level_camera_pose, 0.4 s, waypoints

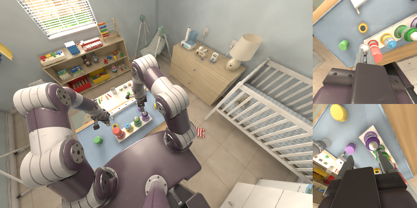R -117 734 431, 1 100 0, 18 0 -98, 72. L -357 704 287, -1 100 1, 100 1 -2, 12. Base. Camera 940, 0 85 53, 100 0 0
R471684358501600500518500402072 L411676322499600501600501498012 B500500500

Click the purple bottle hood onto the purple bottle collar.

R465691370501600500572500430072 L436675323500600500600500498009
